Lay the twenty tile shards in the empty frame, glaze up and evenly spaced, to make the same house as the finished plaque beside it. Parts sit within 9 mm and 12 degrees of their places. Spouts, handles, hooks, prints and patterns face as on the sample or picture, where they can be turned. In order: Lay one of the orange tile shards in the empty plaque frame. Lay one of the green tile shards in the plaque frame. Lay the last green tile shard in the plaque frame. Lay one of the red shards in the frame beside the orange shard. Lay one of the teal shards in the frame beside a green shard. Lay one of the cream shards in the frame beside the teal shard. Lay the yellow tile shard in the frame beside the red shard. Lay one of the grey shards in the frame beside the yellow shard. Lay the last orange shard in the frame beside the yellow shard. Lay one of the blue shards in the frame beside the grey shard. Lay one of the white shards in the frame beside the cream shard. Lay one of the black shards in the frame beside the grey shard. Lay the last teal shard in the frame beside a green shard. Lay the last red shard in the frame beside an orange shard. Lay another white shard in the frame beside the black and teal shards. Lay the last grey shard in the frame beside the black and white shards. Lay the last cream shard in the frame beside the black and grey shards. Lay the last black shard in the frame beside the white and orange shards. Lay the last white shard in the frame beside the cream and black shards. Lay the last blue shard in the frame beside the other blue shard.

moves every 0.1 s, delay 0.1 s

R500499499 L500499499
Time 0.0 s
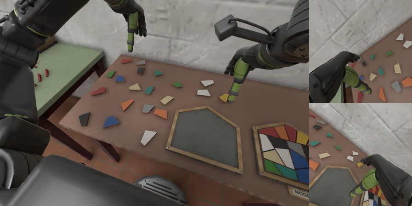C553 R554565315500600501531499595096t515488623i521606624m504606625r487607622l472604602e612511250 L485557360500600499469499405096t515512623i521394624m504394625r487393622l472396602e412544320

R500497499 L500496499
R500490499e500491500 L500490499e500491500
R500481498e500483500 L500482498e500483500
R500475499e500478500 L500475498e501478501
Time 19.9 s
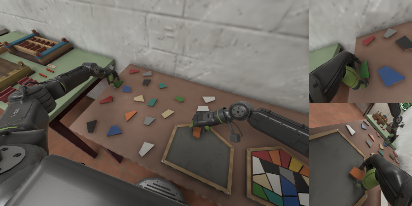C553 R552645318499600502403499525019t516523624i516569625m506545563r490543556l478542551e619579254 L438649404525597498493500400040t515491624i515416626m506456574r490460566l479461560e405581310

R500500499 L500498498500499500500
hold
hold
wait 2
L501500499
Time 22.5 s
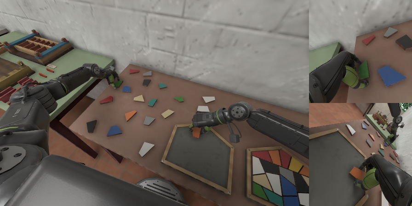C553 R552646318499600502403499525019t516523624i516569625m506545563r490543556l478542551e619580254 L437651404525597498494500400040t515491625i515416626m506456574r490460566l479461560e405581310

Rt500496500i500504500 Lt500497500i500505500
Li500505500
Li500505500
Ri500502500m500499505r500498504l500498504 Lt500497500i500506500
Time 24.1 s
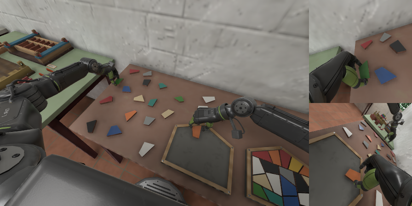C553 R551639319499600502404499529026t515518624i515575626m506543574r490541566l479540559e619577255 L441641400524597497488500401029t515486625i516428626m506456568r490460560l479460554e400577307

R496498518500510500500 L540497455500516500500
R497499519500511500500 L543499452499517500500m500500497
R496499519500511500500 L543499451499518500500m500499498r499499499l500499499e494497495
R496499518501511500500 L543499451500518500500e497498498
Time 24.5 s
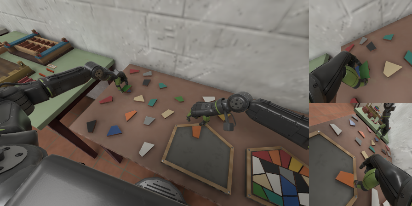C553 R549638327499600502409499543026t515518624i515575626m506543574r490541566l479539560e617576259 L458639382523597492466500406029t515486625i516428626m506456565r491459557l479460552e394575302

R496499518501512500500 L543499451500517500500e500502499
R496499519500512500500 L544499451499518500500t502483497m500499499r500499499l500499499e504505502
R496499519500511500500 L544498451499518499500e507506505
R496499519500511500500 L543499452499517499500e509508506
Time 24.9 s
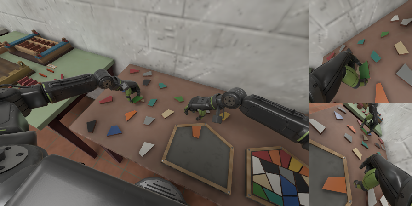C553 R547638336500600502418499558026t515518624i515575626m506543574r490541566l479539560e613576264 L476639361519597486442500418029t515486625i516428626m506455563r490458557l478459552e393576302

R496499518500511500500 L544499451500517500500e513509509
R496499518501511500500 L544499451500518500500
R496499518501511500500 L544499451500518500500
R496498519500511500500e488497513 L543499451499517500500
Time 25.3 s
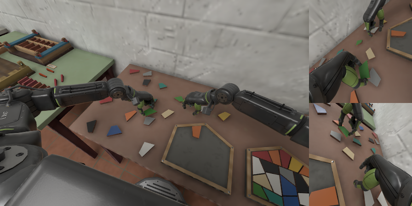C553 R545638346500600502430499572026t515518624i515575626m506543574r490541566l479539560e608577270 L497639337515597481421500439029t515485624i516427626m506454562r490458556l478459551e400581306

R495498519500511500500 L543499452499517500500
R495499519501512500500 L543499452500517500500
R496500518500511500500 L543499451500517500500
R496499518500511500500 L543499450500518500500
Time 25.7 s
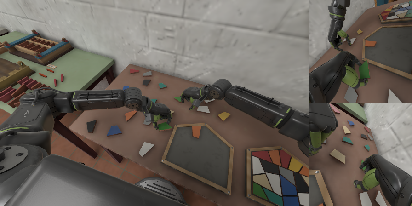C553 R543638353500600501442499581026t515518624i515575626m506543574r490541566l479539560e604576274 L513639319510597477409499458029t515485624i516427626m506454562r490458556l478459551e410586311

R496498519501511500500 L543499451500518500500
R496498519501511500500 L543499452500517499500e549512511
R495499518500511500500 L543499451500517499500e553510509
R495500518500511500500 L542500451500517500500
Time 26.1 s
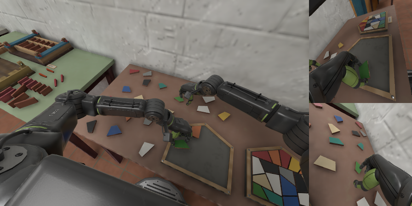C553 R541638362499600501456499590026t515518624i515575626m506543574r490541566l479539560e597576279 L531639297504597476401500484029t515485624i516427626m506454562r490458556l478459551e430593316

R496502518500511500500 L542501452500517500500
R496505516501510500500 L538503457500515500500
R496509512501508500500 L530506465500512500500
R497510507500505500500 L520507476500508499500
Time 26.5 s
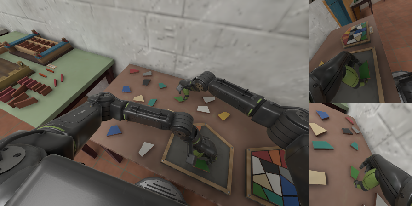C553 R539639370499600501471499596026t515518624i515575626m506543574r490541566l479539560e589577283 L549640277497597476400499509029t515485624i516427626m506454562r490458556l478459551e454597316

R498507503 L510505487500504499500
R499503501 L503502494
hold
hold
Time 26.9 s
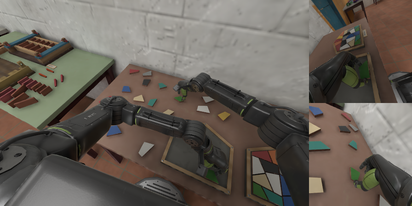C553 R539643372499600501475499597026t515518624i515575626m506543574r490541566l479539560e585579285 L554643271495597476401500517029t515485624i516427626m506454562r490458556l478459551e462599314

hold
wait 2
R499499498 L499500500500501500500t501485498i501516496r500499500
L498500500
hold
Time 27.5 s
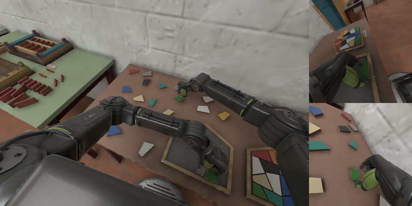C553 R539643372499600501475499597026t515518624i515575626m506543574r490541566l479539560e585579284 L554643271496597476402500517029t515485624i515427626m506454562r490458556l478459551e461599314

hold
R499498499
R499499499t500499500i500501500 L500499499
R499503499 L501502500498500499500
R499508499i500501500 L503505501497500498500
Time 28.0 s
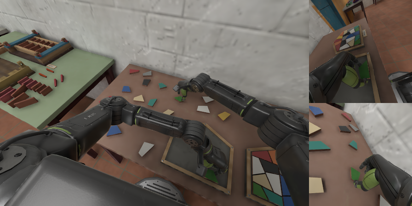C553 R539643372499600501475499597026t515518624i515576626m506543574r490541566l479539560e585579285 L554643271496597475402500518029t515485624i514428625m506454562r490457556l478459551e461599314

R499511499500501499500t500499500 L502507501
R499511499 L501507500
R499507499501500500500e496501502 L499505499500501500500
R499503499 L499502499
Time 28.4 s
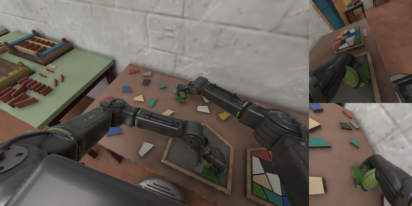C553 R538648372500600501476499597028t515517624i515576626m506544574r490541566l479539560e583582284 L555646271497596473402502518029t515485624i514428625m506454562r490457556l478459551e461601313

R500500499
L500500499
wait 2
Rt500505500i500494500 Lt500488499i502511498
Lt500496500i501504500
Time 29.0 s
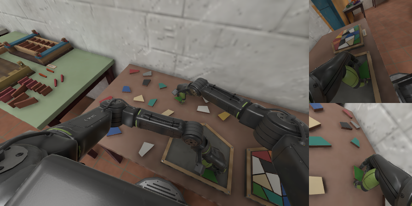C553 R538649372500600501476499597028t515517624i515576626m506544574r490541566l479539560e583581285 L555647271497596473402502518029t515486624i515428625m506454562r490457556l478459551e461601313

Rt500505500i500494500 Lt500501500i500499500
Rt500504500i500493500 Lt500503500i499497500
Ri500495499 Lt500505500i500495500
Rt501508498i502490497m500500498r500500497l500501498 Lt500505500i500490500m500501505r500501502l500500503
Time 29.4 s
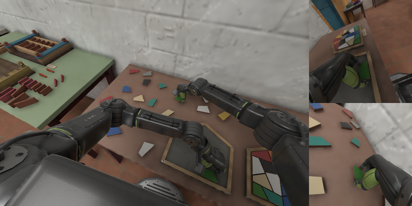C553 R538649372500600501476499597021t515521625i515571626m506544574r490541566l479539560e583581285 L555647271497596473402502518033t515488625i514426626m506454562r490457556l478459551e461601313

Rt501514497i502485496m500500497l501500497 Lt500505500i501493500m500501506r500502506l500501503
Rt501515497m500500497r500500497l501501497 Lm500500506r500501504l501502506
R499497499t501516497m500500497r500500497l501501497 L499499499m500500506r500501503l500501504
R499491499m500500497r500500497 L499494499t499502500m500501505r500500502l500500503
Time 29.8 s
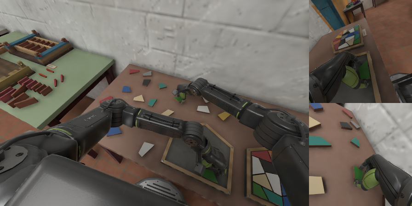C553 R538649372500600501476499597020t515521624i515569625m507544571r490541563l479539557e583581284 L555647271497596473402502518041t516492625i515418626m506455569r490459561l479460555e461601313

R499483498t501515497m500500497r500500497l500500498 L498488500t499500500m500501504l500500502
R499476495500497500500m500500497r500500497l500500498 L493482504500499499500t500496500m500501503r500500502
R498474490500492500500 L485481509501498500500t500495500r500500502
R496480482500486500500m500500497r500501497l500501498 L473486518502496500500r500500502l500500501
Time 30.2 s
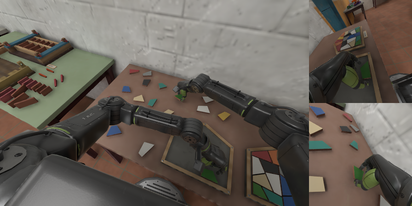C553 R538642371500600501473498596020t515521624i515570625m507544567r490541560l479540554e586579284 L553642273498596473402502517039t515491625i515418626m506457574r490459563l478460558e459599314

R494489475501480500500 L463492526502495500500r500500502e457488510
R492496470501476501500m500500497l500501498 L454497532502494500500
R491499467501473501500m500501498r499501498 L450499536503494500500r500501501l501501501
R491499467501472501500 L449500536503493500500r500501501
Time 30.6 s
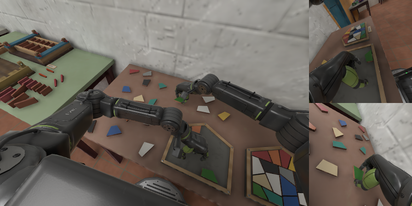C553 R536638360499600503444497583020t515521624i515570625m507544564r490541557l478541552e594577280 L537639285500597476400502509037t515489625i515418626m506457574r490459565l478460559e442595318

R492499466500473501500 L449499536503493500500
R492499466500472501500 L448499536503494501500
R492499466500472501500e507504493 L449499537503494501500
R493499466500472501500e505503495 L449499537503493501500
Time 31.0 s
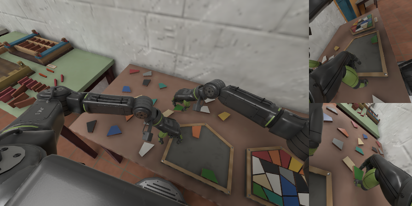C553 R532638346497600503416496553020t515521624i515570625m507545563r490542556l478541551e600579275 L514639302502598481400502499036t515489625i515418626m506457574r490460566l479461560e417587314

R493499467500472501500 L450499537503493501500
R493499467500472501500 L450499537503493501500
R492499466500472501500 L449500536503493501500
R492499467500473502500 L449499536503493501500e473478480
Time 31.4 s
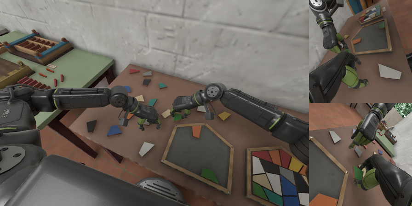C553 R529638332495600502401494515020t515521624i515570625m507545563r490542556l478541551e603581273 L492639318503599486401501488036t515489625i515418626m506457574r490460566l479461560e398577305

R492499467500472502500 L450499537503494501500
R493499467500472501500 L450499537503494501500
R493499467499473501500e493501505 L450499536504493501500
R493499467499473501500e493499506 L450499536504493502500
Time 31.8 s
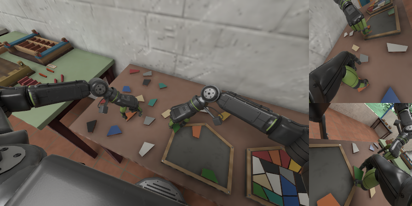C553 R525638318492600500404493473020t515521624i515570625m507545563r490542556l478541551e601583273 L470639335503599490402501478036t515489625i515418626m506457574r490460566l479461560e387569296

R493499467499472501500 L450499536503493502500
R493500467499472501500 L450499536503494502500
R493499467499473501500 L450499536503494502500
R493500467499473501500 L451501535503493501500
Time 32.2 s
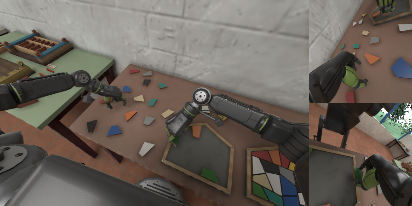C553 R522638304492600496423491437020t515521624i515570625m507545563r490542556l478541551e598584275 L448639352502600495405500469036t515489625i515418626m506457574r490460566l479461560e383566292

R493502468499474500500 L455503533503494501500
R494504473499478500500e486501509 L463507527502495502500
R496506479499483501500e488501507 L473509520502496502500
R498505487500489501500 L485508511
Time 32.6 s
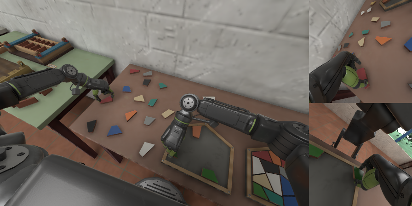C553 R519640292494599492451490414020t515521624i515570625m507545563r490542556l478541551e593585278 L430642365501600498408500461036t515489625i515418626m506457574r490460566l479461560e384567292

R499503492500494500500 L494505504
hold
hold
L501499498
hold
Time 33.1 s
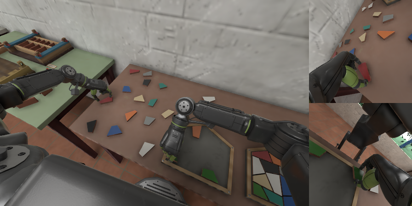C553 R518641289494599491458490410020t515521624i515570625m507545563r490542556l478541551e591585279 L427644368500600499408500460036t515489625i515418626m506457574r490460566l479461560e385569294

hold
hold
L501498499
L502498499
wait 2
L501498498
